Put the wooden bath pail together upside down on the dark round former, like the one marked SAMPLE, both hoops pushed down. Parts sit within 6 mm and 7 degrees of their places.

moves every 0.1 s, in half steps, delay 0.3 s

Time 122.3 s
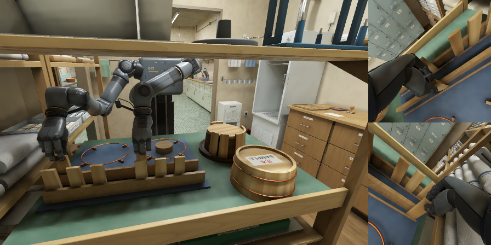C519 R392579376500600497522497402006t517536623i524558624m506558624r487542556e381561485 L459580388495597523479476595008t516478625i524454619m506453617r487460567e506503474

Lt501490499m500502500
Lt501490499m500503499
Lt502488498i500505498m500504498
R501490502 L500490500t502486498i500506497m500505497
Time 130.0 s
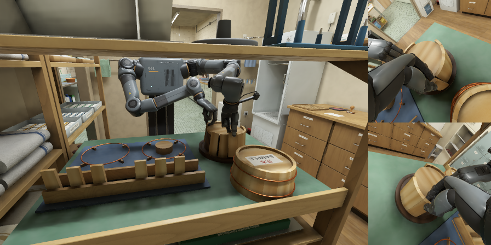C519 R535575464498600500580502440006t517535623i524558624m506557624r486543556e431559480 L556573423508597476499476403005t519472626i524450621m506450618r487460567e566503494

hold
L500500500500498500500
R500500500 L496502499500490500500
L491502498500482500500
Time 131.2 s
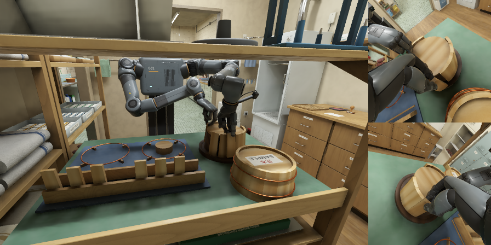C519 R535575464498600500580502440006t517536624i524558624m506557624r486543556e431559480 L553573422515597479520477405005t519471626i524449622m506450618r487460567e564504491

L508498500500502500500
L508500500501506502500
L510500499501512502500
L510500497499518502500
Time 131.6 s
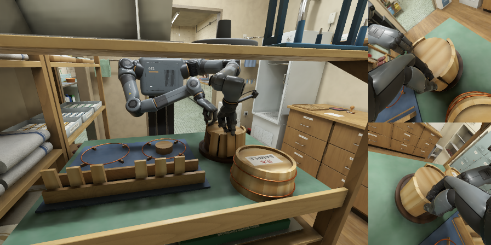C519 R535575464498600500580502440006t517536624i524558624m506557624r486543556e431559480 L554573424515597479522476405005t519471626i524449622m506450618r487460567e565503493

L510500497499522502500
L510500497499522504500
L512500497499522504500
L511500495499524502500
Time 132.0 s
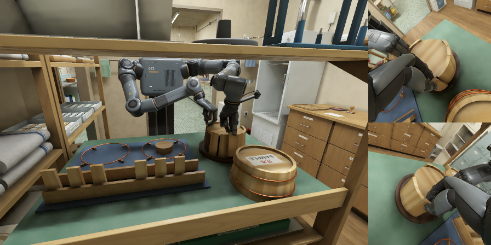C519 R535575464498600500580502440006t517536624i524558624m506557624r486543556e431559480 L555573424512597478514477404005t519471626i524449622m506450618r487460567e566503493

L509500495499524502500
L510500497501522504500
L510498497501522504500
L509498495499520504500
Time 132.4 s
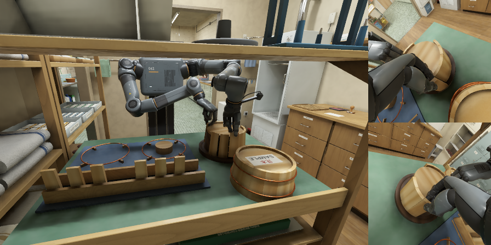C519 R535575464498600500580502440006t517536624i524558624m506557624r486543556e431559480 L557573423505597476498476403005t519471626i524449622m506450618r487460567e567503494

L506500500499514502500
L502500508500506500500
L499500511
L497498511
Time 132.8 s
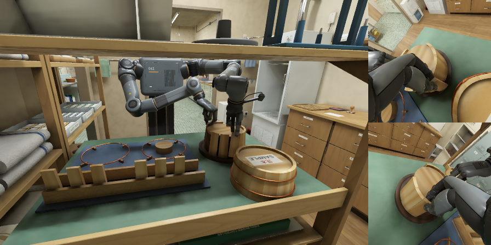C519 R535575464498600500580502440006t517536624i524558624m506557624r486543556e431559480 L559573422498597476483476404005t519471626i524449622m506450618r487460567e567503495

L496498507
L493500504e501492502
L490500503
L488498501
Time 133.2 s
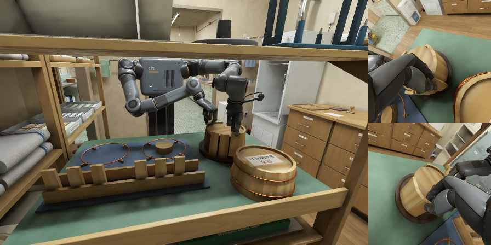C519 R535575464498600500580502440006t517536624i524558624m506557624r486543556e431559480 L559573424497597476480476405005t519471626i524449622m506450618r487460567e569503496

L490500501500492500500
L492500502499484498500
L492500502501480496500
L492500502501478496500
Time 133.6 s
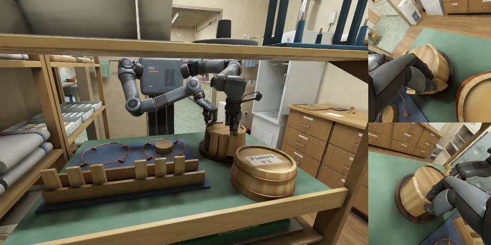C519 R535575464498600500580502440006t517536624i524558624m506557624r486543556e431559480 L558573425497597476480476405005t519471626i524449622m506450618r487460567e569502496

L492500502499480496500
L497502503499482498500
L499504504
L499508504
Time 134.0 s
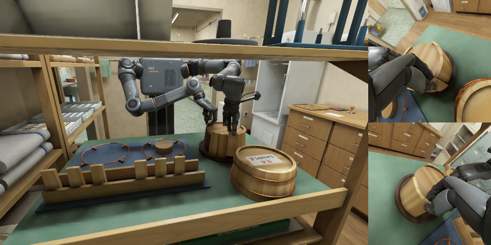C519 R535575464498600500580502440006t517536624i524558624m506557624r486543556e431559480 L556573425502597476491476403005t519471626i524449622m506450618r487460567e568502495

L499510504
L499512504
L499510504
L499508504
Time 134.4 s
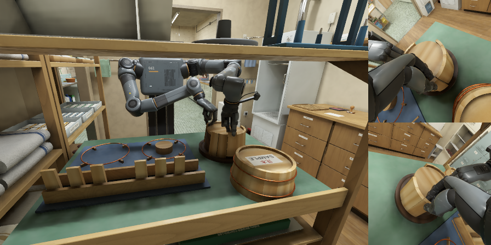C519 R535575464498600500580502440006t517536624i524558624m506557624r486543556e431559480 L556574426506597476501476403005t519471626i524449622m506450618r487460567e568503496

L501506504
hold
Lt501487497m500502499
L500502500t502483496m500501500
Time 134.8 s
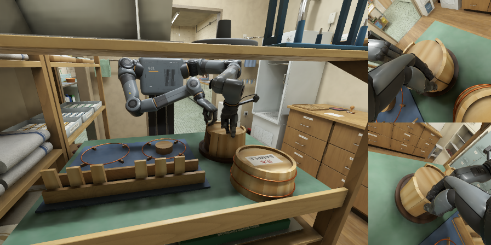C519 R535575464498600500580502440006t517536624i524558624m506557624r486543556e431559480 L556576426506597476501476403005t519471626i524450621m506450618r487460567e569504496

hold
L499496498m500500501
L500490494
L501484487i500504498m500499500
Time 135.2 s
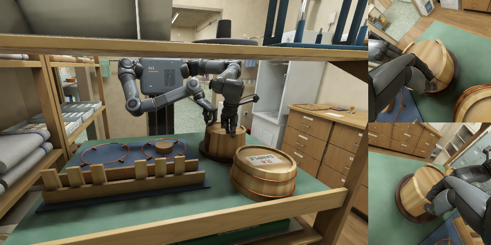C519 R534575464498600500580502440006t517536624i524558624m506557624r486543556e431559480 L556576427506597476500476403005t519472626i524450621m506450618r487460567e569504496

L502484483
L501484481
L499486482
L501490487
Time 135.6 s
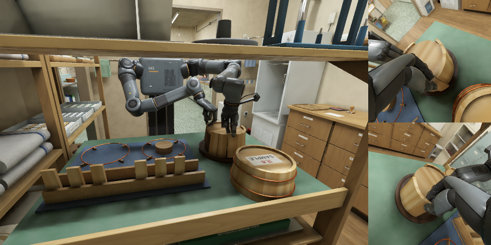C519 R535575464498600500580502440006t517536624i524558624m506557624r486543556e431559480 L556575425505597476501476403005t519470626i524448622m506448619r487460567e568503495

hold
hold
hold
L496502499501490498500
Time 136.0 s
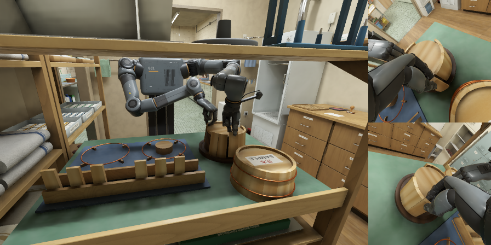C519 R535575464498600500580502440006t517536624i524558624m506557624r486543556e431559480 L556572422505597476501476403006t519469626i524447622m506447619r487460567e565503493

L491502498504482499500
L487502497506480498500e483498482
L489502497506478500500
L489502497506478500500
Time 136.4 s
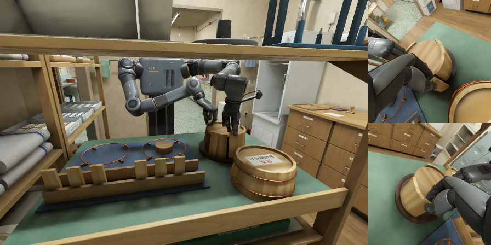C519 R535575464498600500580502440006t517536624i524558624m506557624r486543556e431559480 L556572422507597477505477403006t519469626i524447622m506447619r487460567e565503492

L489502499506480500500
L491502505504484499500
L494500510502488499500
L499500513
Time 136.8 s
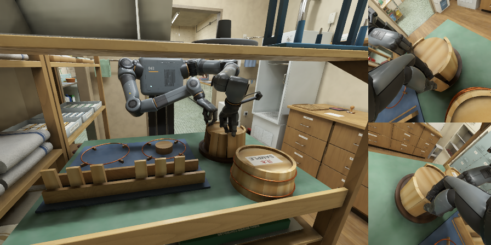C519 R535575464498600500580502440006t517536624i524558624m506557624r486543556e431559480 L553573421510598483520482404006t519469626i524447622m506447619r487460567e561504489

L503500512
L506500507
L507500502
L508500500501504502500
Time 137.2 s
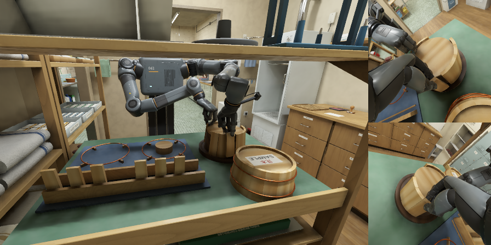C519 R535575464498600500580502440006t517536624i524558624m506557624r486543556e431559480 L553573423512598486527483405006t519469626i524447622m506447619r487460567e561504489

L508498500501508502500
L508498500501514502500
L510500497499520502500
L509500495499522502500
